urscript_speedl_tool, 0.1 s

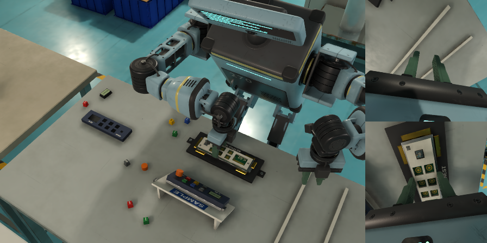R 94 1009 771, -4 100 3, 53 0 85, 46. L 341 913 580, 1 100 1, 100 0 -6, 30. Base. Camera 1042, -2 75 66, 100 3 0

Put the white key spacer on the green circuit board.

speedl(in_tool([0.000, 0.000, 0.000, 0.00, 0.00, 0.00]), a=5) # right
rq_move(113) # right
speedl(in_tool([0.000, 0.000, 0.000, 0.00, 0.00, 0.00]), a=5) # left
rq_move(185) # left
set_base([0.000, 0.000, 0.00])
